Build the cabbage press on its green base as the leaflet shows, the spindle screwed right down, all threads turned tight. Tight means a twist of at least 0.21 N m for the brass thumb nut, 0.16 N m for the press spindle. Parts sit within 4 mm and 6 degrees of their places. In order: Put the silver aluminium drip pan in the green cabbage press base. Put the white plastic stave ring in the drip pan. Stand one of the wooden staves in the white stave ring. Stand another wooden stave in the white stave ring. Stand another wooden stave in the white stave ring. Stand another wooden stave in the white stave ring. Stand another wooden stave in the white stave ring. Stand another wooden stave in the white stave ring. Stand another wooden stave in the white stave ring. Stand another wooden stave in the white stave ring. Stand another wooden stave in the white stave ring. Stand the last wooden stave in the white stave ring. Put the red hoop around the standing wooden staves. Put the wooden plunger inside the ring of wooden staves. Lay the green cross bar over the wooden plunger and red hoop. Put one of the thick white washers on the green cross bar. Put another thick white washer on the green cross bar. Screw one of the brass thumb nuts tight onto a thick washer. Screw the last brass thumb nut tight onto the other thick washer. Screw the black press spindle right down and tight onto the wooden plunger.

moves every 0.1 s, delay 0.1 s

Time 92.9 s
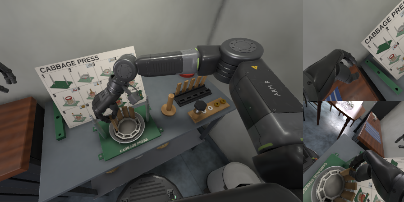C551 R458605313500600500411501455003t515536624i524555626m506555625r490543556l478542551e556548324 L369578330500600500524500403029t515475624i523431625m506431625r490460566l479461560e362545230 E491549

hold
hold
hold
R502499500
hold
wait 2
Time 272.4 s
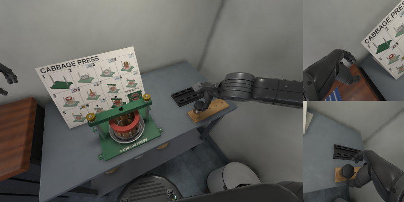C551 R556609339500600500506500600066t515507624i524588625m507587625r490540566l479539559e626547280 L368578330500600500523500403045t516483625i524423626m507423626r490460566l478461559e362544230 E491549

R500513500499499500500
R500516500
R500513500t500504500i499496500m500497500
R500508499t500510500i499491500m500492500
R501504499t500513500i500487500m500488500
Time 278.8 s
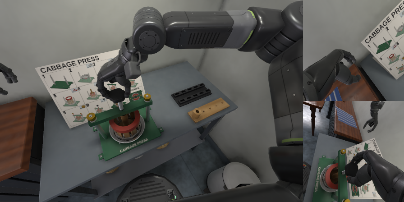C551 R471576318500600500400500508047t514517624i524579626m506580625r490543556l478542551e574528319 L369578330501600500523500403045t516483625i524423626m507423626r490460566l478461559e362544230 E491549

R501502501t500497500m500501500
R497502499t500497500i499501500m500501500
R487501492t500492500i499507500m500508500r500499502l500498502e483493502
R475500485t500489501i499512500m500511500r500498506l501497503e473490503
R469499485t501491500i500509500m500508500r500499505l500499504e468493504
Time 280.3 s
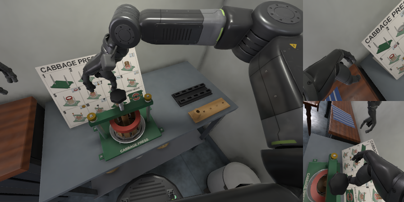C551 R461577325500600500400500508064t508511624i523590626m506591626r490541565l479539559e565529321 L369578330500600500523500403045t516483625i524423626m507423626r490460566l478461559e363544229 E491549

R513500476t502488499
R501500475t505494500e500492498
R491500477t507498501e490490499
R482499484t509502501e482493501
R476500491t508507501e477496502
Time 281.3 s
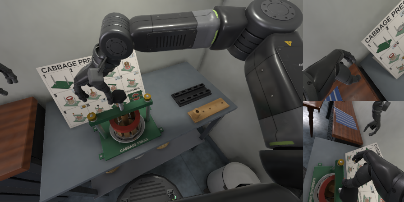C551 R453578319500600500400500509066t526509624i523590626m506591626r490540566l479539560e557528322 L369579330501600500523500403045t516483625i524423626m507423626r490460566l478461559e363544230 E491549

R523503521t487494500
R529503510t487487499
R530503497t493482499
R523502484t500483499e519498497
R514500476t504487499e512492496
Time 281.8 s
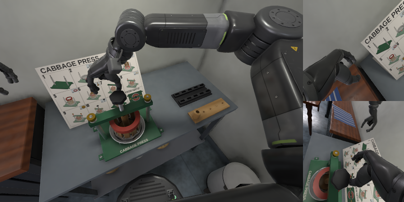C551 R463579324500600500400500508069t505506623i523590626m506591626r490540566l479539560e566530321 L369578330500600500523500403045t516483625i524423626m507423626r490460566l478461559e362544229 E491549

R501499474t507493500
R491500477t508498501
R482500485t508502501
R477500493t507506501
R476500505t503509501
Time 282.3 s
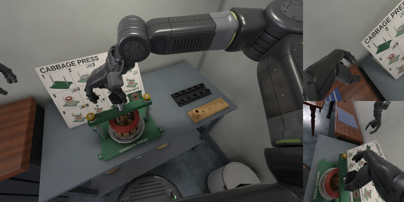C551 R460579314500600500400500508083t517493623i523590626m506591626r490540566l479539560e561527321 L368578330501600500523500403045t516483625i524423626m507423626r490460566l478461559e362544230 E491549

R480500515t497510501
R489500524t494509501
R500501529t492507501
R513502528t489502500e511506501
R523503523t488495500
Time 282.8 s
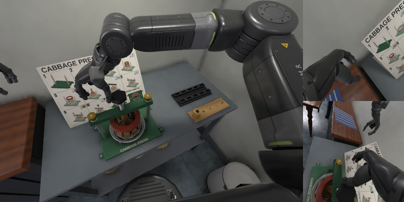C551 R454578321500600500400500509062t526514625i523590626m506591626r490540566l479539560e558529322 L369578330501600500523500403045t516483625i524423626m507423626r490460566l478461559e363544230 E491549

R529504512t485487499
R531504498t488480499
R525503484t496478499
R515500477t502484499
R506499483t505491500
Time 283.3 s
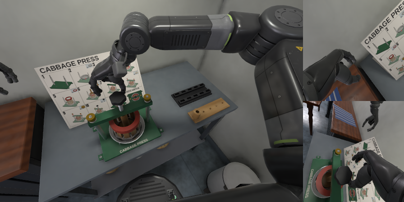C551 R464580321500600500400500508074t506501623i523590626m506591626r490540566l479539560e567530320 L369578329500600500523500403045t516483625i524423626m507423626r490460566l478461559e362544229 E491549

Rt506496500
Rt506504502
Rt506508502
Rt505510502
Rt504510501
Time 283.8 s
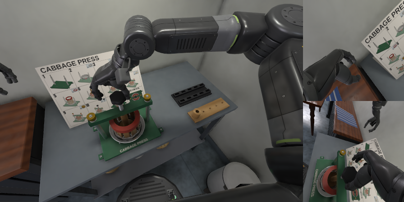C551 R465580319500600500400500508079t513497624i523590626m506591626r490540566l479539560e568530320 L369578330501600500523500403045t516483625i524423626m507423626r490460566l478461559e362544229 E491549

R499499497t504510501
R494499490t504510501
R488499483t504511501
R481500484t504513501
R475500491t501515501e476496502
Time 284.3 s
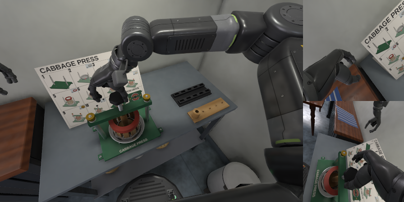C551 R462580315500600500400500508079t518497624i523590626m506591626r490540566l479539560e563528321 L368578330500600500523500403045t516483625i524423626m507423626r490460566l478461559e361544229 E491549

R475500504t497516501e475499502
R480500515t494513500e481502502
R490501524t492507500e490505502
R501500527t490501499
R512501524t490496500
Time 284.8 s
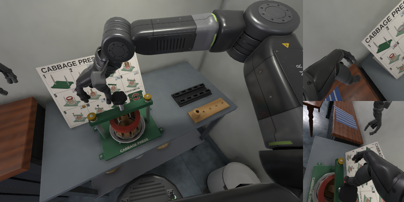C551 R454580320500600500400500508059t520516624i523590626m506591626r490540566l479539560e557529322 L369579330501600500523500403045t516483625i524423626m507423626r490460566l478461559e363544230 E491549

R521501517t491491500
R526501507t495486500
R527501495t499484500
R522500484t503485500
R514500476t506488500
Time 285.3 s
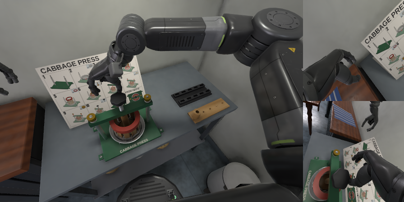C551 R463581324500600501400500508069t506507624i523590626m506591626r490540566l479539560e566531321 L369579330500600500523500403045t516483625i524423626m507423626r490460566l478461559e362544229 E491549

R502500474t509493500
R491500475t510498500e489490499
R482500483t509503501
R476500491t506507501
R476499504t502509501
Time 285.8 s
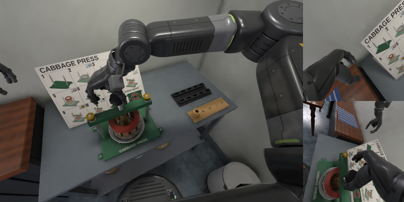C551 R460580314500600500400500508082t520493623i523590626m506591626r490540566l479539560e561527321 L368578330501600500523500403045t516483625i524423626m507423626r490460566l478461559e362544229 E491549

R480500514t497511501
R490500523t495510500
R500501528t489508500
R512502527t486502500
R523502522t484494500
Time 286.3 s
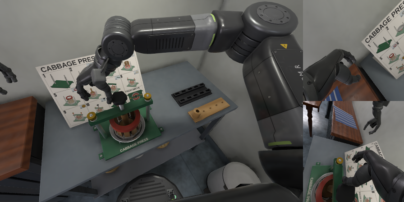C551 R454580321500600500400500509060t525515624i523590626m506591626r490540566l479539560e558530323 L369578330501600500523500403045t516483625i524423626m507423626r490460566l478461559e363544230 E491549

R534503515t487486500e528506499
R539502505t492481500e533502496
R533500486t498484500e528498495
R521500472t503495500e519495495
R508497475t506501501
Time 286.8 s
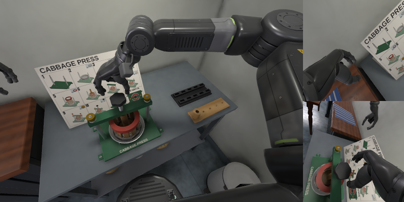C551 R467582323500600500400500508075t509500624i523590626m506591626r490540566l479539560e570531320 L369578330500600500523500403045t516483625i524423626m507423626r490460566l478461559e362544229 E491549

hold
hold
R501499500t501501500
hold
hold
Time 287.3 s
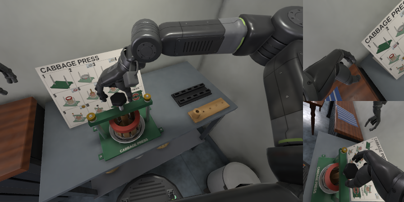C551 R469581319500600500400500508072t515503625i523590626m506591626r490540566l479539560e572530320 L369578330501600500523500403045t516483625i524423626m507423626r490460566l478461559e362544229 E491549

hold
hold
R501499499500490500500
R502499499500481500500
R503499500500476500500
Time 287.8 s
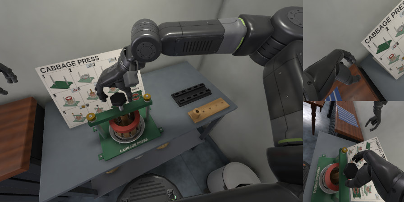C551 R469581319500600500400500500072t515503624i523590626m506591626r490540566l479539560e571533321 L369578330501600500523500403045t516483625i524423626m507423626r490460566l478461559e362544230 E491549

R503498500500475500500
R503498499499475500500
R503498498499476500500t500502500i500498500m500497500
R502499499500484501500t500508500i500493500m500492500e493506502
Rt500512500i500489500m500488500
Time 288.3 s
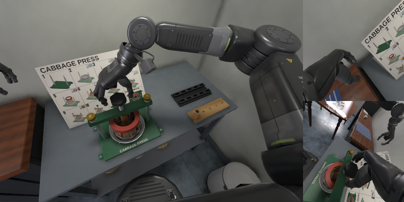C551 R470581318500600500408500460070t515504624i523589626m506589626r490540566l479539560e567541323 L369578330501600500523500403045t516483625i524423626m507423626r490460566l478461559e362544229 E491549

R502499499500499500500t500511500i500489500m500488500
R502499499t500510500i500489500m500488500
Rt500510500i500488500m500487500
Rt501502500i500498500m500498499
Rt501513498i499495499m500495497r500500498l500500498
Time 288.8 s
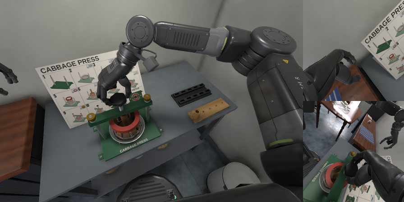C551 R469581319500600500409500458047t515514625i524576626m506576627r490540566l479539560e567540323 L369579330501600500523500403045t516483625i524423626m507423626r490460566l478461559e362544229 E491549

Rt502523496i499492498m500491496r500500497l501500497
Rt502524495i499489498m499489497
Rt502526494i499485497m499485496r500500497l501501497
Rr500500497
Rl500500498
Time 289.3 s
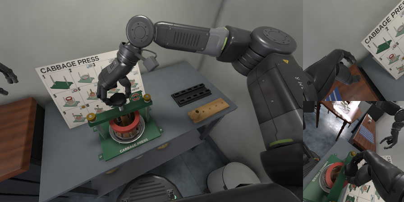C551 R470581319500600500409500458045t515516624i524576626m506576625r490540562l479540556e567540323 L369579330501600500523500403045t516483625i524423626m507423626r490460566l478461559e362544229 E491549

Rr500500497l500500498
hold
Rm500486496r500501497l500501498
R501499499500504500500
R501499499500510500500l500501498
R502499499500516500500r499501499
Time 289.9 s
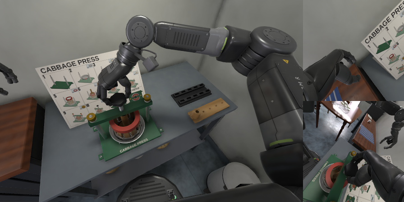C551 R470581319500600499408500461045t515516624i524576626m506576625r491541558l479541553e568540323 L369579330501600500523500403045t516483625i524423626m507423626r490460566l478461559e362544229 E491549

R502499499500518500500
R501499500500518500500
R501499500500518500500t505525494r500501499
R501499500501518500500
R501499500501518500500
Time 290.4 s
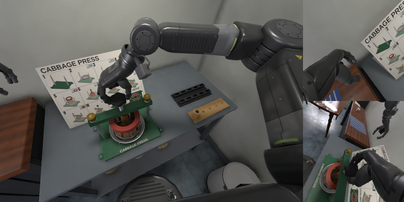C551 R469581319500600499401500489045t513516624i525575625m507576625r490542556l478541552e571534321 L369578330501600500523500403045t516483625i524423626m507423626r490460566l478461559e362544230 E491549

R502499500500516501500e502485496
R502499500500512501500t507526495i497487498r500501499
R502498500500508500500
R501499500500507500500
R501499500500507500500
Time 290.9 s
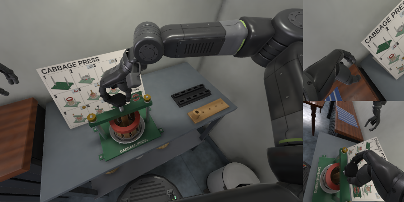C551 R470582319500600500400500509045t512515624i524575626m507576625r490543556l478541551e573530320 L369579330501600500523500403045t516483625i524423626m507423626r490460566l478461559e362544230 E491549

R502499500500498500500
Rt509527494
hold
R501499499
hold
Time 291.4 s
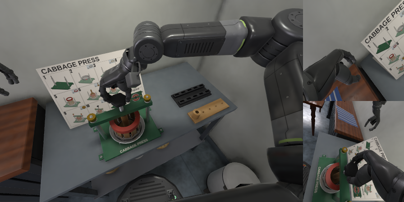C551 R469582319499600499400500508047t514514624i524576626m507576626r490543556l478541551e572531320 L369579330501600500523500403045t516483625i524423626m507423626r490460566l478461559e362544230 E491549

Rt504516498i499492499m500492498
Rt501503500i500499500m500498500 L501499499
Rt500499500i500501500m500501500
Rt500499500i500502500m500502500
Rt500499500i500502500m500502500
Rt501498500i500502500m500502500
Rt501494500i500507500m500506500r500498502l500499502
Rt501493500i499508500m500508500r500499504l501497503
Rt500496500r500497505l500498505
Rt500499500r500499506
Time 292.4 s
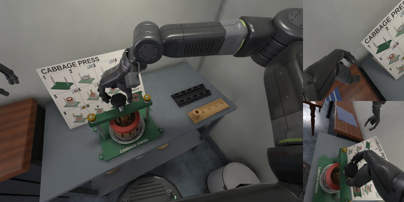C551 R469582319500600499400500509064t515507624i524586626m507586626r490541559l479539554e572531320 L369579330501600500523500403045t516483625i524423626m507423626r490460566l478461559e362544229 E491549

R502496499l500500502
R502488499r500500504l501500502
R501478499
R501468500r500500502l501500502
R501461499l500500502
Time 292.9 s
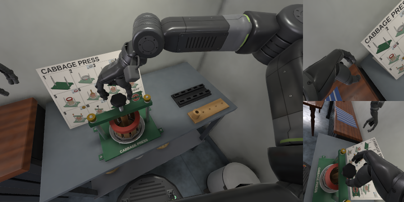C551 R469575319499600499400500509064t515507624i523586626m507586626r490540565l479539558e572528319 L369579330501600500523500403045t516483625i524423626m507423626r490460566l478461559e362544229 E491549

R501458499e498479494
R501460499
R501467499
R502477499
R501488499
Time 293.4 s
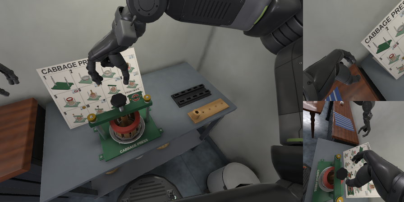C551 R470558319500600499400500509064t515507624i523586626m507587626r490540566l479539559e572521317 L369580330501600500523500403045t516483625i524423626m507423626r490460566l478461559e362544230 E491549

hold
hold
hold
hold
hold
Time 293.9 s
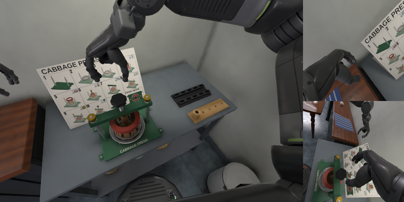C551 R469557319500600499400500509064t515507624i523586626m507587626r490540566l479539559e571520317 L369580330501600500523500403045t516483625i524423626m507423626r490460566l478461559e362544230 E491549

hold
hold
hold
hold
hold
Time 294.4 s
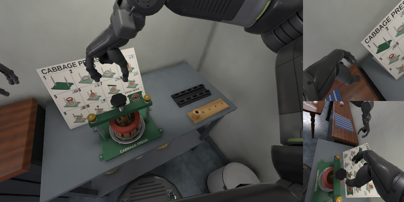C551 R469557319500600499400500509064t515507624i523586626m507587626r490540566l479539559e571520317 L369580330501600500523500403045t516483625i524423626m507423626r490460566l478461559e362544230 E491549

done
